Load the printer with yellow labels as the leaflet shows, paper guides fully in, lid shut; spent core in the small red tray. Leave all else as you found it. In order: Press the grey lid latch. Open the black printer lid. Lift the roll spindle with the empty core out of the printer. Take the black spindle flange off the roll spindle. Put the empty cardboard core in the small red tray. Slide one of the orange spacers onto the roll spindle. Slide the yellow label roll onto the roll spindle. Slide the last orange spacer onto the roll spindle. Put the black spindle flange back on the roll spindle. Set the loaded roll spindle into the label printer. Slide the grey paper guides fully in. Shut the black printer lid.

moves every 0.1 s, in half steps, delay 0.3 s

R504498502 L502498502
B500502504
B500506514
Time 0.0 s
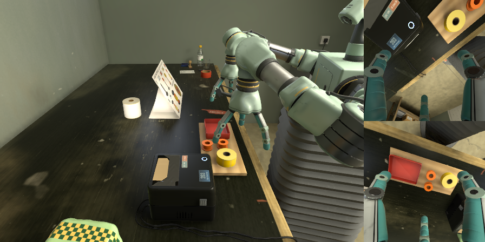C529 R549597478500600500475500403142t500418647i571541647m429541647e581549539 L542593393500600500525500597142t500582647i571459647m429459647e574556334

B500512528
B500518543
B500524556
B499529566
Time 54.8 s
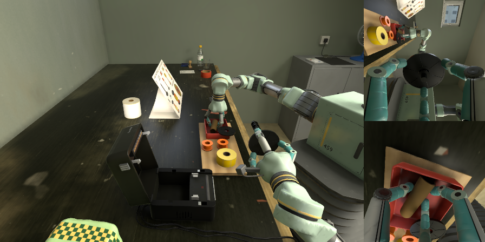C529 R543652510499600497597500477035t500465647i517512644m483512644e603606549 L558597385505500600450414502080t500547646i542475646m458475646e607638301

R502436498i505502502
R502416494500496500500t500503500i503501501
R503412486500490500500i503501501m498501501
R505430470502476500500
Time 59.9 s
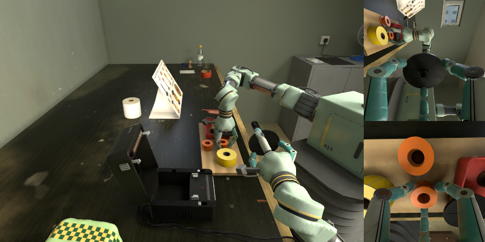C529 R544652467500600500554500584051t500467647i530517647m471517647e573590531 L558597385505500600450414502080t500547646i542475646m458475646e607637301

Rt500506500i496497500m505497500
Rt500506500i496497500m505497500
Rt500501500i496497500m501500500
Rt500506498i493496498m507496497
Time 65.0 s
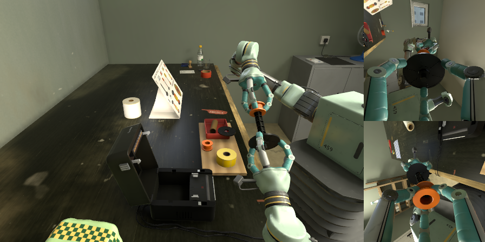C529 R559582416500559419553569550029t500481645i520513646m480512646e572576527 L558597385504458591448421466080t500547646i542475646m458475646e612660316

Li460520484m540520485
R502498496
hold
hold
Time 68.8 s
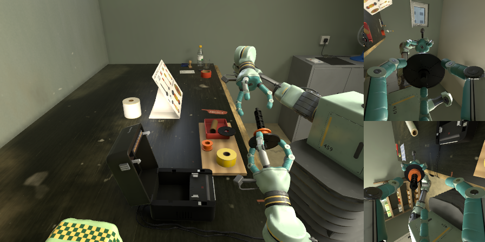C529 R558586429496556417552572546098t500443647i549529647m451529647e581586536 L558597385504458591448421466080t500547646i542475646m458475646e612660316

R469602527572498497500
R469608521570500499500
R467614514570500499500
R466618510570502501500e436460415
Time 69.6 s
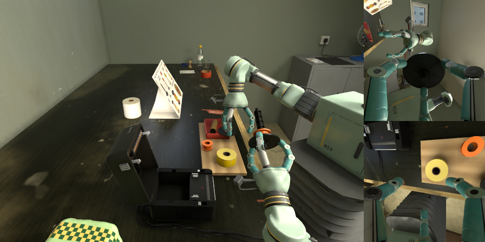C529 R548619439500596473553523582098t500443647i549529647m451529647e568576522 L558597385504458591448421466080t500547646i542475646m458475646e612660316

hold
hold
hold
hold
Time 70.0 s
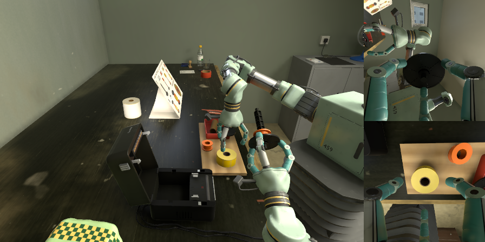C529 R545632440500600499553501585098t500443647i549529647m451529647e560572510 L558597385504458591448422466080t500547646i542475646m458475646e612660316

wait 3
R502522498
R500544498
R500564498502502500500
R500568498
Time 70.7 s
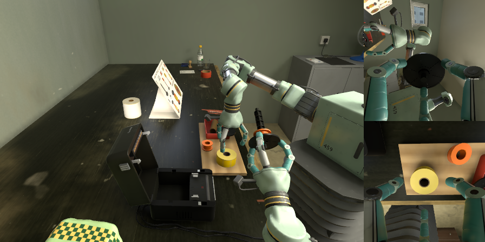C529 R544633440500600500554500584098t500443647i549529647m451529647e559572509 L558597385504458591448422466080t500547646i542475646m458475646e612660316

R500562500
R502554500
R502544500
R504538500
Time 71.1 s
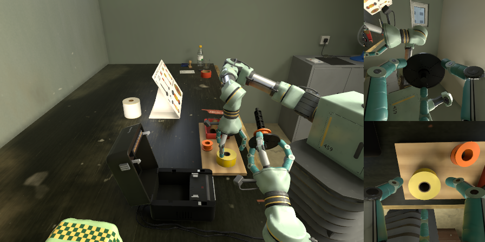C529 R544640440500600500554500584098t500443647i549529647m451529647e557576509 L558597385504458591448421466080t500547646i542475646m458475646e612660316

R502526498
hold
hold
hold
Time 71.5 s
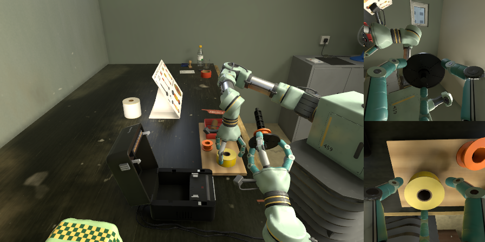C529 R544648440500600500554500584098t500443647i549529647m451529647e556580508 L558597385504458591448421466080t500547646i542475646m458475646e612660316

R504498500
hold
hold
hold
R502496500t500504500i497498500m502498500
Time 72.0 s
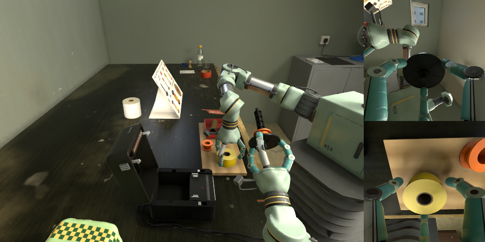C529 R544650440500600500554500584098t500443647i549529647m451529647e555581508 L558597385504458591448421466080t500547646i542475646m458475646e612660316

Rt500505500i496498500m503498500
Ri496498500
Ri496498500m503498500
Rt500501500i496497500m504498500
Rt500502500i496497500
Rt500504500i496497500m504498500
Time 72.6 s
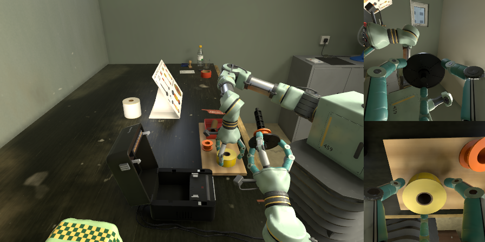C529 R544650440500600500554500584090t500448647i546527647m453527647e556581508 L558597385504458591448421466080t500547646i542475646m458475646e612660316

Rt500504500i496498500m504498500
Rt500505500i500501500m500500499
Rt500505500
Rt500506499i491495499m508495499
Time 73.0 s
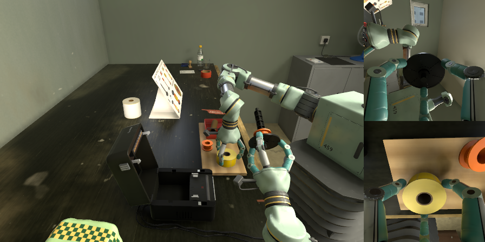C529 R544650440500600500554500584082t500451647i542524647m457525647e556581508 L558597385504458591448421466080t500547646i542475646m458475646e612660316

R502492498t500517497i476485494m525486495
R502470500t500527492i463478486m537479487
R504440498498500500500t500530491i461477484m539478485
R510408500488500501500i461478484
R518382499476500501500e540464540
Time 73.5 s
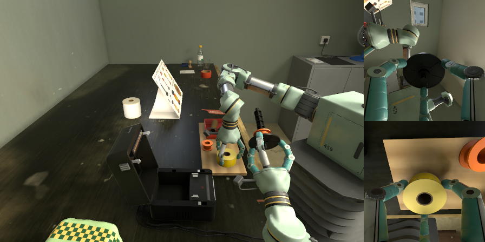C529 R544650440500600500554500584078t500454647i541523647m459524647e556581508 L558597385504458591448421466080t500547646i542475646m458475646e612660316

R526362501462500502500
R534348500450500502500
R540340500440498503500
R542338500436498503500
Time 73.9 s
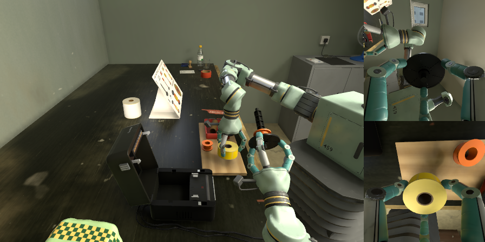C529 R545638440500600494554505584077t500455646i540523647m459524646e558578511 L558597385504458591448422466080t500547646i542475646m458475646e612660316

R544338500434500503500 Lt500472494m540521485
R544342498434500503500
R544346498432500503500
R544350496432500503500e552524550
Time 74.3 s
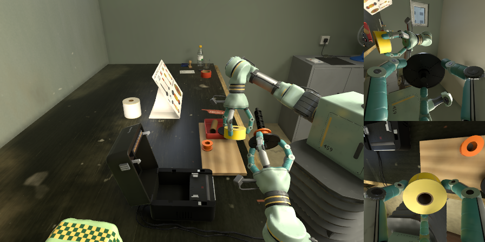C529 R550615439498594465554530579077t500455646i540523647m459524646e569577523 L558597385504458591448421466080t500547646i542475646m458475646e612660316

R542362494436500503500e546520542
R537376486442500503500
R529406473454500502500i460478483m539479485
R520436457468500501500
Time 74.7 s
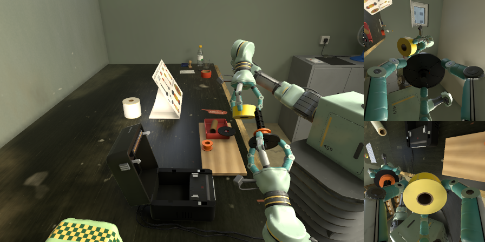C529 R556592438496576435553556563077t500455646i540523647m459524646e577580532 L558597385504458591448421466080t500547647i542475646m458475646e612660316

R511468441
R507490434490500500500
R504498446i461479484
R504500466
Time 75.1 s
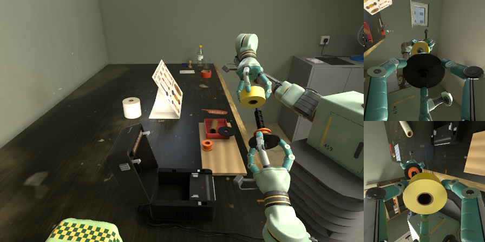C529 R560577433495559419552570548077t500455646i540523646m459524646e581582536 L558597385505458591448421466080t500547647i542475646m458475646e612660316

hold
hold
hold
hold
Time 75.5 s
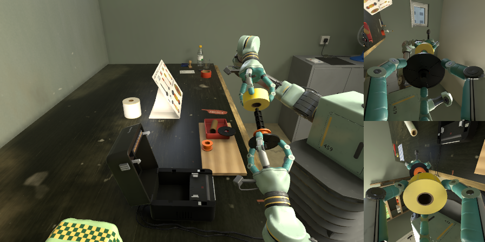C529 R560577426495557418552572546077t500455646i540524646m459524646e578579532 L558597385504458591448422466080t500547647i542475646m458475646e612660316

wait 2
R501502486
R501506474
R500510466
R500510464
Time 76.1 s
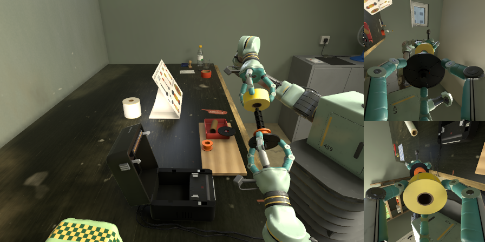C529 R560577425495557418552572546077t500455646i540524646m459524646e577579532 L558597385504458591448421466080t500547647i542475646m458475646e612660316

R503508470500500498500t500528492i460479483m539480485
R503508476
R503508486
R502508494
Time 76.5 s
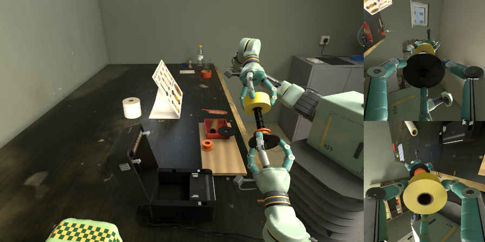C529 R560579421495557418552572546077t500456646i540524646m459524646e575578530 L558597385504458591448422466080t500547647i542475646m458475646e612660316

R502508498
R504508502496500502500
R504508502490500502500
R504506504482500503500
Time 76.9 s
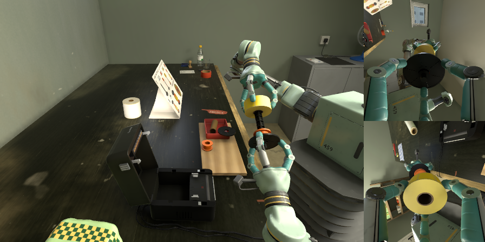C529 R560580419496557418553571546077t500456646i540524646m459525646e574578529 L558597385504458591448421466080t500547647i542475646m458475646e612660316

R504506502478500501500
R504504500476500501500
R504502498480500501500
R504498496484500501500
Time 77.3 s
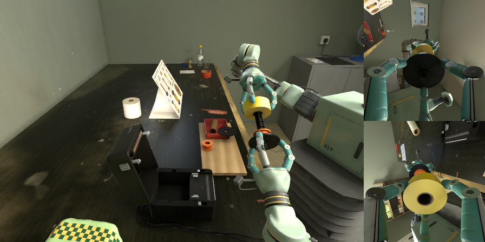C529 R560582419495552415552574543077t500456646i540524646m459525646e575580530 L558597385505458591448421466080t500547647i542475646m458475646e612660316

hold
R502496496i460480484
hold
hold
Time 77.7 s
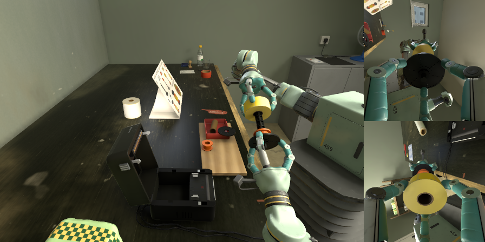C529 R560582419495543410552578535077t500456646i540524646m459525646e577585534 L558597385505458591448421466080t500547647i542475646m458475646e612660316

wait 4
R506498498
Rm540481485
hold
R504496498
hold
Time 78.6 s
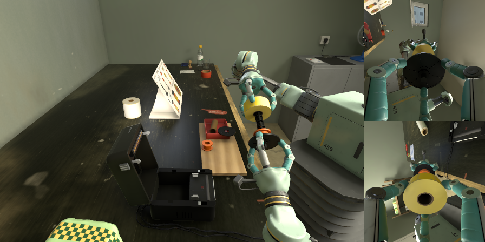C529 R560582418495542409552579534077t500456646i540524646m459525646e578586534 L558597385504458591448421466080t500547647i542475646m458475646e612660316

hold
R503504480
R502514462e477486477
R501522444e466478465
R499524436
R499524434
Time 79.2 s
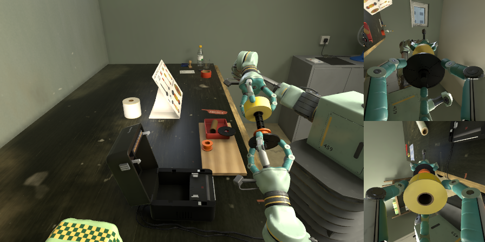C529 R560582418495542409552579534077t500456646i540524646m460525646e577586534 L558597385504458591448421466080t500547647i542475646m458475646e612660316

R501524436
R501522444
R504516454
R503510470
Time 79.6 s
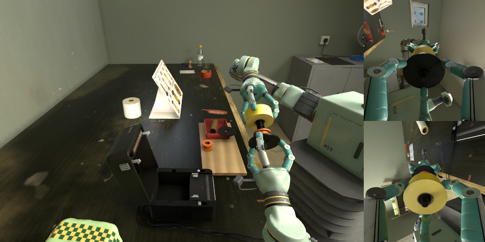C529 R559586410495542409552579534077t500456646i540524646m460525646e572583529 L558597385504458591448422466080t500547647i542475646m458475646e612660316

R503504482
Rt500527492i460481483
hold
hold
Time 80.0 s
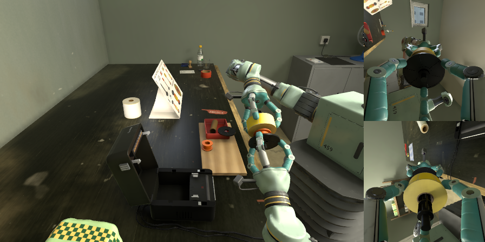C529 R559590402495542409552579534077t500456646i540524646m460525646e567580523 L558597385504458591448421466080t500547647i542475646m458475646e612660316

hold
Rt500514497i478490495m521489495
R502496502t500499500i499500500m500500501
Rt500498500i501500500m499500500
Rt500497500i502501500m498501500
Rt500497500i502501500m498501500
Rt500492500i505503500m494503500
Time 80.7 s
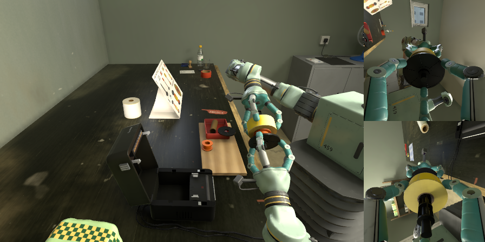C529 R559590401495542409552579534079t500456646i542525646m459526647e567580523 L558597385505458591448421466080t500547647i542475646m458475646e612660316

R504498498t500492500i506503500m494502500
R504496504i504501500m497500500
R508482536i500499500
R509464574t500499501m500499500
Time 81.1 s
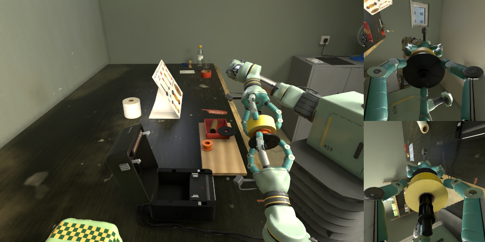C529 R559590401495542409552579534087t500451646i545527647m456528647e567580523 L558597385504458591448421466080t500547647i542475646m458475646e612660316

R513450608498500502500
R512448624500500502500
R501466620508500500500
R487492611522498499500
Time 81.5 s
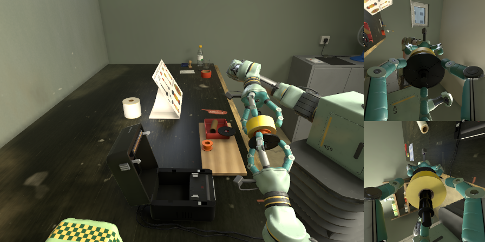C529 R559588405495542409552579534095t500445646i548528647m452528647e569581526 L558597385504458591448421466080t500547647i542475646m458475646e612660316

R468528596538498498500
R452558584552498498500
R441582577562500497500
R435592575568500497500e477476479
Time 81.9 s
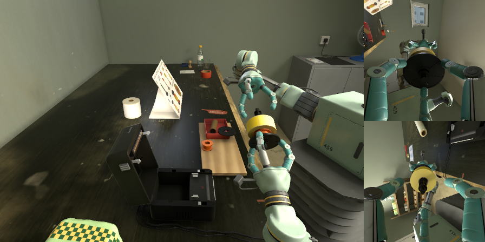C529 R559583423494544410552578535095t500445647i548528647m452528647e580587536 L558597386504458591448421466080t500547647i542475646m458475646e612660316

R433598573570500497500
R431602573570500497500 Li461521484m540520485
R431606573570500497500
R431612573570500497500
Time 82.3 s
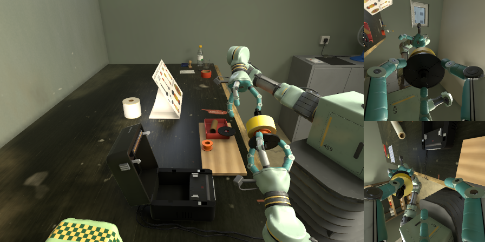C529 R551594436496567426552565556095t500445647i548528647m452528647e580587536 L558597385504458591448421466080t500547647i542475646m458475646e612660316

R431614573570500497500
R431618573570500499500
R431620573570500499500
R433616569568500499500
